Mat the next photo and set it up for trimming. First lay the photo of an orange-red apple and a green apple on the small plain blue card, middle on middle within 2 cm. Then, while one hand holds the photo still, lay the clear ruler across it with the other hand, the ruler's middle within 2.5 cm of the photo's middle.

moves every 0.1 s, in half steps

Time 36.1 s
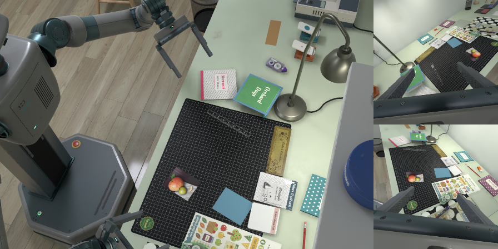C559 R452824349560566546563497423128e339821307 L488806493551559437418510443128e426832582

R498498501 L498498501
R501502506499504503500
R504506518501508506500
R509514531501516511500
R511520541501522515496
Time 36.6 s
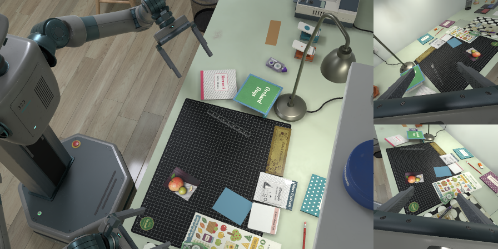C559 R453826353559569542558500418128e341822307 L488806493551559437418510443128e426832582

R516524550499528521500
R518528558500530522500
R519532562499532525500
R517534563499534525497
R517534563499534525500
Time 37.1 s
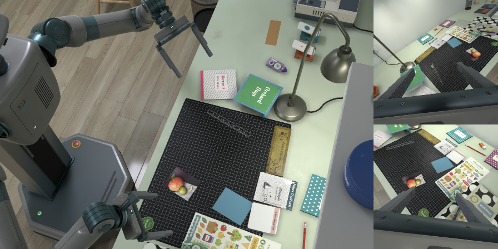C559 R458833366554580527535508407121e355823312 L488806493551559437418510443128e426832582

R517536563501534524500
R517536563501534524500
R517536561501534524497
R517538561499534525500
R518538560499532525500
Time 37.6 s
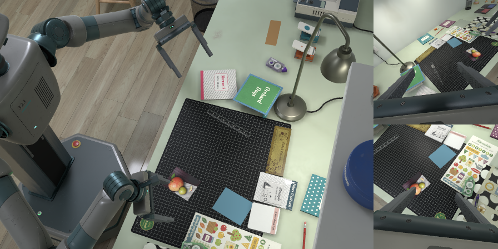C559 R462842380543589514507513401118e374825324 L488806493551559437418510443128e426832582

R516540559499532525500e576482550
R515540557501534524497e569464540
R514540556501534524500e566452534
R514542556502534526500e565458542
R514544556502532526500e564464549
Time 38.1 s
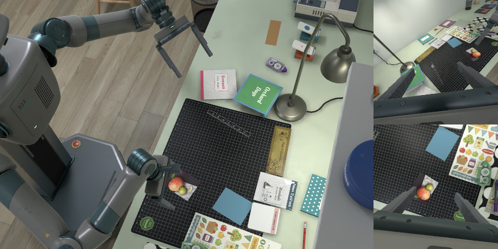C559 R466852394526596505477511403115e390818334 L488806493551559437418510443128e426832582

R513546554501534524500e560472553
R512548552501534524500e556474555
R510550548501534524500e552478557
R510550542500530522500
R506548535501528520500
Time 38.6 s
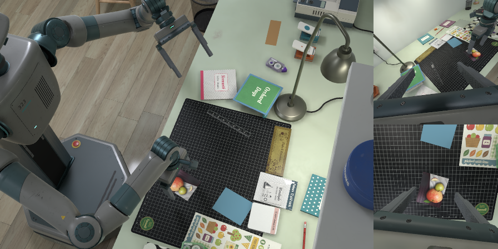C559 R469864405507600500452504412115e402813347 L488806493551559437418510443128e426832582

R504538527501522515500
R502528517501516511500
R500518509501508506500
R497508504499504503500
hold
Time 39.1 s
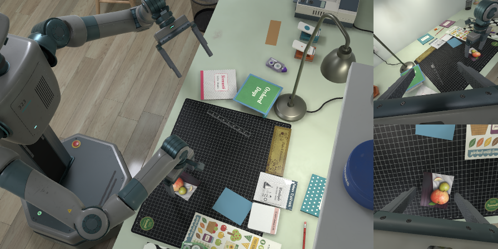C559 R470869408500600500443500418115e406815354 L488806493551559437418510443128e426832582

hold
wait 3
R496496497
hold
hold
hold
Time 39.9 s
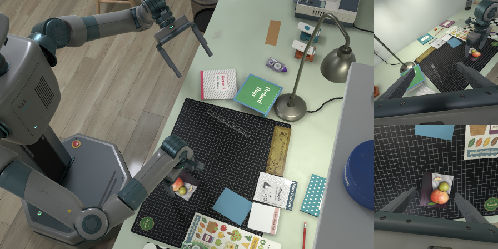C559 R470869408500600500443500418115e406815353 L488806493551559437418510443128e426832582

R497498499502500499489
R497502499
R497508499
R497512499
R497512499
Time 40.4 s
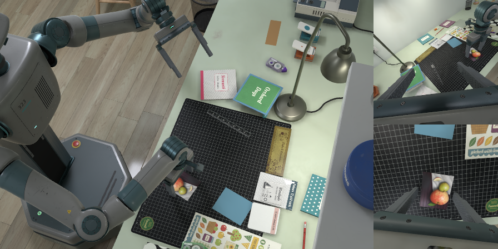C559 R469871408500600500443500418104e405816353 L488806493551559437418510443128e426832582

R497512499
R497510499
R497512499
R497512499
R497498499
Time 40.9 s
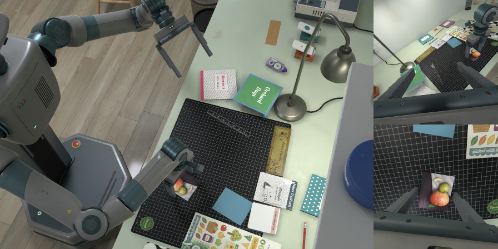C559 R469873408500600500443500418104e405817353 L487806493551559437418510443128e426832582

hold
hold
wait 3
R497500499
R497500499500500500476
hold
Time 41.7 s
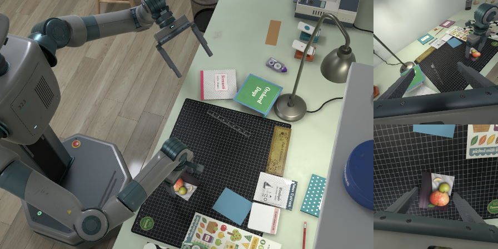C559 R469873408500600500443500418102e405817353 L488806493551559437418510443128e426832582

hold
R497500499500500500497
hold
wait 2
R497494499
R497488499
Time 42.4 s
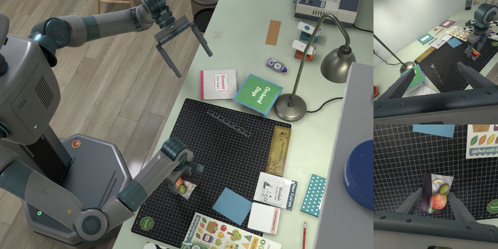C559 R469873408500600500443500418077e405817353 L488806493551559437418510443128e426832582

R498476501500500500503
R498468501e508474498
R498474501500500500497e507474496
R499486498
hold
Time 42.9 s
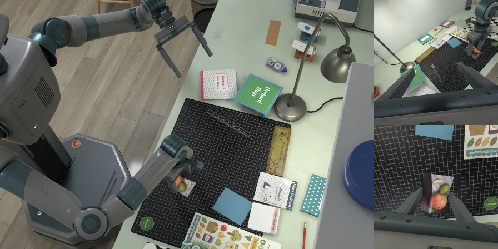C559 R469868408500600500443500418078e406813352 L488806493551559437418510443128e426832582

hold
hold
hold
R497498499500500500503
hold
hold
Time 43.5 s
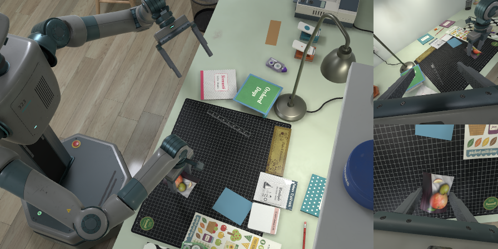C559 R469868408499600500443500418081e406812353 L488806493551559437418510443128e426832582

R506494495499500498497 L505514493501498502491
R517488489 L514534487502494504475
R530484483 L523558478503490505500
R538482477498500496500 L530572474504488507481
R548482472496500493500 L536588469505486511500
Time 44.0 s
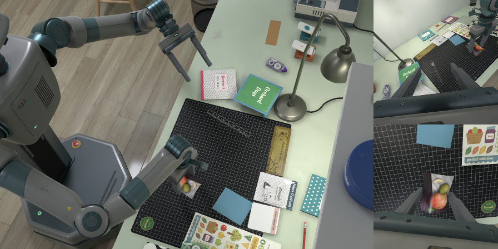C559 R474866405500600499443500418078e408810354 L492815490552561441421509439084e426836578

R556482468495500489500 L541596466505484511480
R557484467493500490500 L542602464505484511500
R557486467492498488500 L545602465504484512480e499550445
R559488466492498488500 L543602465505484511500e499548443
R561492466492500488500 L543604465505484511500e499546440
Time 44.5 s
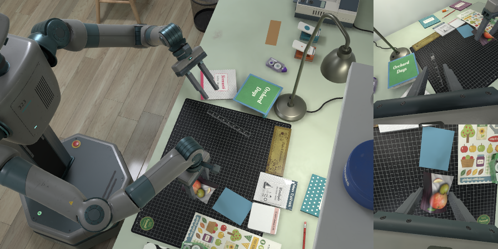C559 R488863398508600494444500417078e411805357 L502839482552568449428503431044e426846568

R561496466493500490500 L543604465505482511500
R560498468495500489500 L541602466505482511500
R554500469495500489500 L536592469504484509500
R543502474495500489500 L531578473504488507497
R533502481 L522560482503490505497
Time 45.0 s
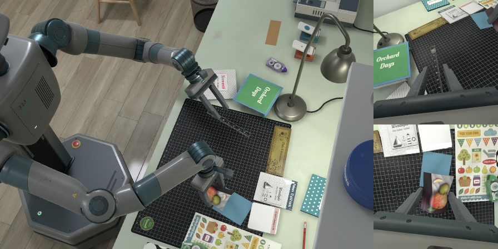C559 R501863391515598490444500417078e414802362 L512862475552575458437500422041e426854556

R522500487496500495500 L514540488502492504500
R512498492 L505520493
hold
L499498498
R497498499501500497500
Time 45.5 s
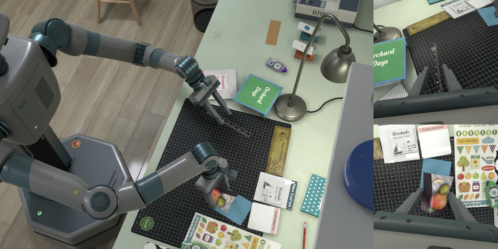C559 R505863390516598488444499417078e415801364 L514867473552576461440500420041e426856553

hold
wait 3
L497498499
L497496499
R496498502 L495496498
hold
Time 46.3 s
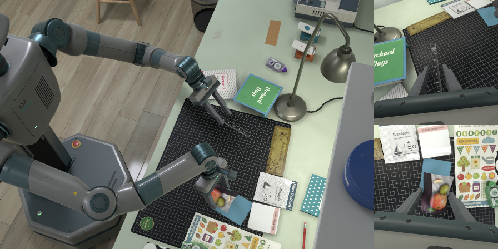C559 R505863390517598489444500417078e415801363 L514867473552576461440500420041e426856553

hold
hold
R515498490 L499502498500500500497
R532500480 L501508497500500500492
R547510473500498500500 L501516497
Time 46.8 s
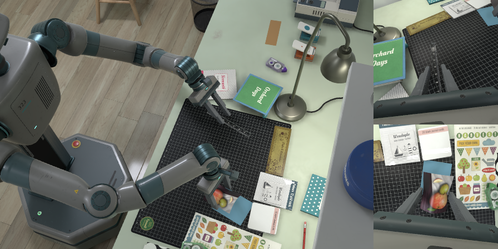C559 R507864389517598489444500417078e416800366 L514868473552576461440500420033e426856553

R548522472 L500518500
R533532481 L500514500
R515534490 L498510501
R502528495 L497504499
R498518496 L496502497501500502477
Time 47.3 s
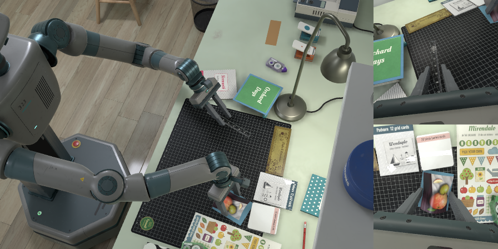C559 R515870385517598489444500417078e419800376 L514871473552576460440500420033e425857553

R497508499 L496500497501500502500
R498502501499500498521
R497498499
R496494497 L497498499
R495494498500500500500 L497494499
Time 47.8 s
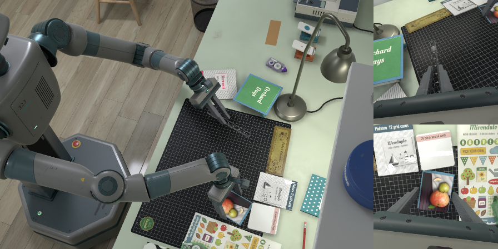C559 R515871385518598488444500417099e419801376 L514871473552576461440500420018e425857553

R496494500 L497488499
R496490500 L497478499
R496484500 L497470499
R496478500 L497468499
R496478500 L497474499
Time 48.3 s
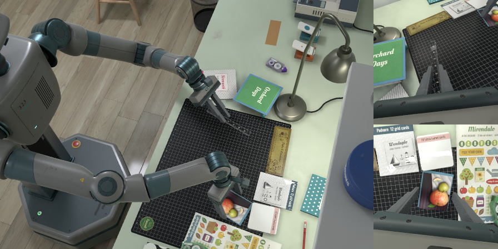C559 R515869385517598488445500417099e419800375 L514867473552576461440500420018e427855553

L498484501
hold
L499494498
hold
R497496499
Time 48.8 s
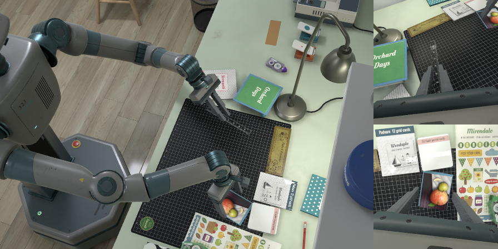C559 R515868385517598488445500417099e419799375 L514865473551576461440500420018e428854553

hold
hold
R493498499498494496497 L497496486500504500500
R490496498498488492477 L498492470500510500500
R485496496498482487500 L500490451500516500500e519496466
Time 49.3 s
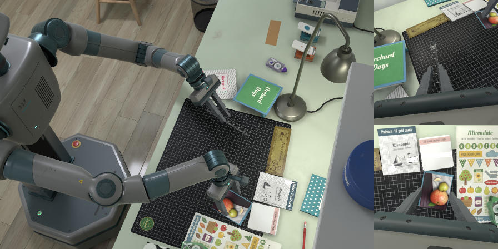C559 R514867385520597488447500415076e418800372 L514864471550576459438500422018e428854551

R483494497497478484474 L500488437500520500500
R481494498497472481500 L500490427500524500500
R479494499497468479474 L501488420499526498500
R479496497496468478500 L501488415499528498500
R478496500496468478476 L502490414499530498500
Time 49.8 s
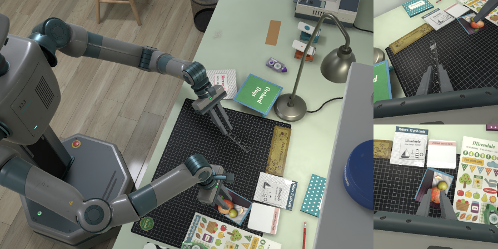C559 R511867385536593491467504406024e409805354 L515863454542576451424500435018e435851542

R478496500496468478500 L502490414500530500500
R478498500497466479500 L502490414500528500500
R477498498497466479500 L502490414500528500500e531478431
R479500497496466478500 L503492416499528498500e528478430
R479504499496468478500 L502494414499528498500e525476430
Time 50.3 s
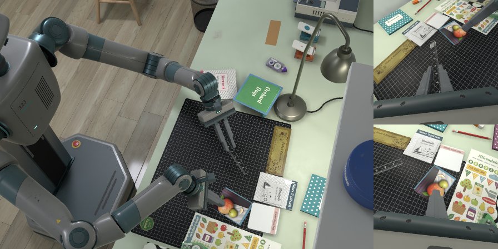C559 R506867384553585499493503400000e398810339 L517861435529576442411500454018e442846528

R482508500496468478500 L501494417499528498500e525470430
R485510501497470479500 L501494417500528500500
R487512502497476484500 L500496418500528500500
R494512501497486490500 L499498416500528500500
R496512502500494496500 L497500417499528498500
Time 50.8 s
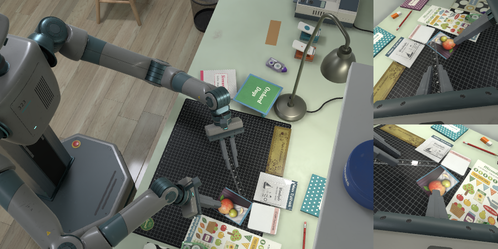C559 R503869384564577509514500401000e389814331 L517861415515576437403499476018e448838512

R499510503 L498502419499528498500
R498508501 L496504419499526498500
R498506501 L496508419500522500500
L493514423500518500500
L491522433
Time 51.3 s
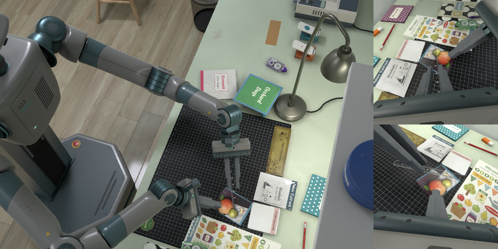C559 R503870384565576510515500401000e388815331 L517863396502576435400499495018e451828494

L491526446
L493526463
L493526477
L495522489
L496516495
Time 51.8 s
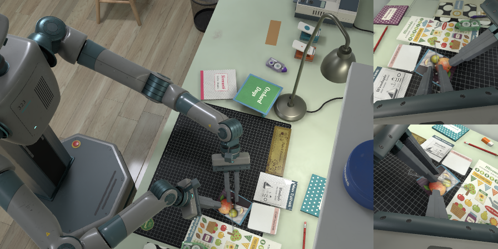C559 R503870384565576510515500401000e388815331 L516869387502576435400500497018e450827486

hold
L496504502
hold
hold
L499498503500500500511
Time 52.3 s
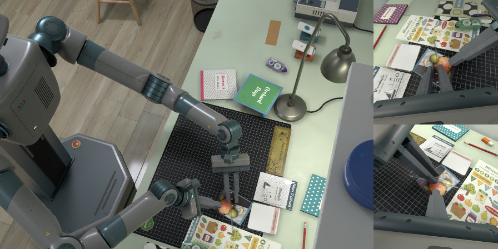C559 R503870384565576510515500401000e388815331 L515870387502576435400500497018e449827486

hold
L499496503
L498494501
L498488501e499496489
R498504501 L499478503
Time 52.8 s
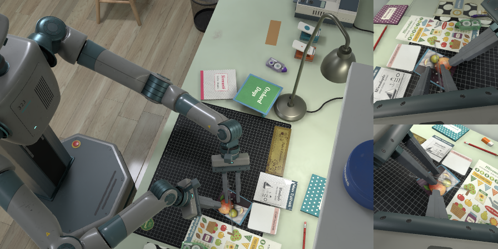C559 R503870384565576510515500401000e388815331 L516869387502576435400500497029e449827486

R498496501 L498462510
R496482500 L498446519
R487458500 L498428541
R475434499 L496416564500500500533
R454420496 L495414585
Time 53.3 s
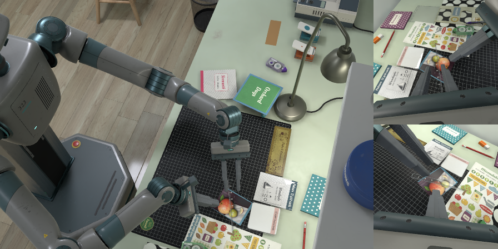C559 R501863384564576510515500401000e388812329 L515855395503576435400500496047e452826493

R436416492500500500540 L494422592500502500540e517496565
R420422491500500500540 L494436588500502500540e511498559
R414428489500498500540 L496450578501502502540
R417440490501498502540 L499464561501500502527
R426450490501500502540 L499474543
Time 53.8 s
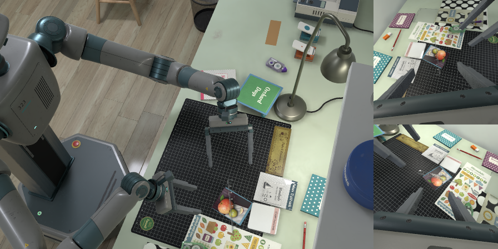C559 R483846381565576510515500401086e378805318 L515843413502576435400500497127e454826507

R443464492499500503540 L496484524
R458476496499500503540
R477488498501500502512
R489494501
R496498502500500500500
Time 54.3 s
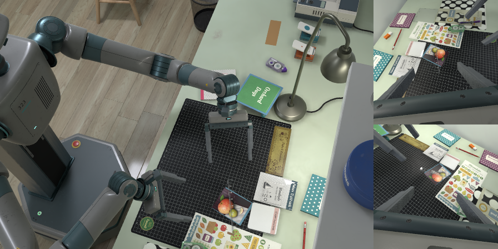C559 R476843380564576510515500401127e373802314 L515842415502576435400500497127e455826510

L498498501
hold
hold
hold
L499498503
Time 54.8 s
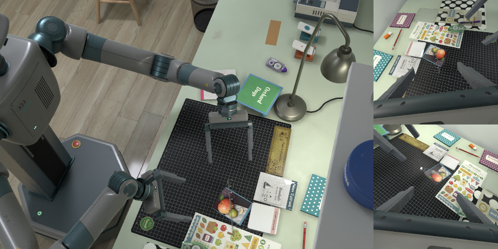C559 R476843380564576510515500401127e373802315 L515842415502576435400500497127e455826509

hold
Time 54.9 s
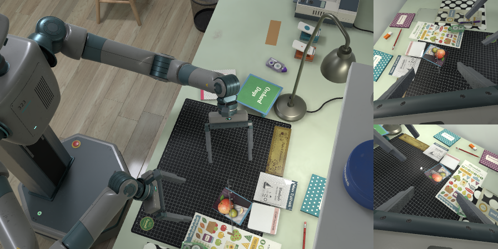C559 R476843380564576510515500401127e373802315 L515842415502576435400500497127e455826509

hold
hold
hold
hold
hold
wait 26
done
